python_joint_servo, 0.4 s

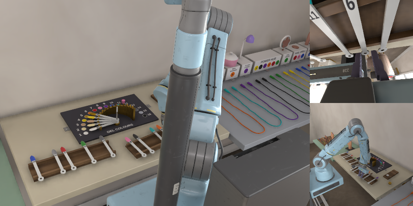R joints 44 42 27 132 -57 46 7, 333 -144 834, -37 -3 -93, 7 -100 0, 22. Torso joints 524. Base. Camera -444 513 1679, 68 -48 -56, -53 -84 8
arm.servo_j([0.763, 0.741, 0.473, 2.309, -0.989, 0.801, 0.119])
arm.gripper.move(0.022)
torso.move(0.524)
base.move(0.000, 0.000, 0.000)

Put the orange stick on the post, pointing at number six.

arm.servo_j([0.758, 0.745, 0.468, 2.311, -0.995, 0.791, 0.131])
